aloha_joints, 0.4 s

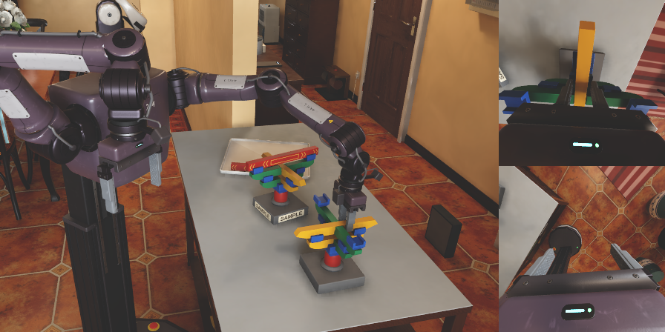R joints -6 146 26 104 -85 57 124, 409 -307 496, 0 1 -100, 0 -100 -1, 110. L joints 99 22 -124 47 -72 26 -14, 645 277 183, 1 0 -100, 75 -66 1, 33. Torso joints 811. Base. Camera 1013 -880 977, -46 76 -46, 85 53 2
[1.734, 0.382, -2.157, 0.824, -1.258, 0.459, -0.241, 0.30, -0.097, 2.548, 0.456, 1.809, -1.477, 0.997, 2.159, 1.00, 0.811, 0.000, 0.000, 0.000]

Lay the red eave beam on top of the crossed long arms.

[1.736, 0.392, -2.155, 0.836, -1.257, 0.453, -0.240, 0.30, -0.098, 2.548, 0.456, 1.810, -1.477, 0.997, 2.159, 1.00, 0.811, 0.000, 0.000, 0.000]
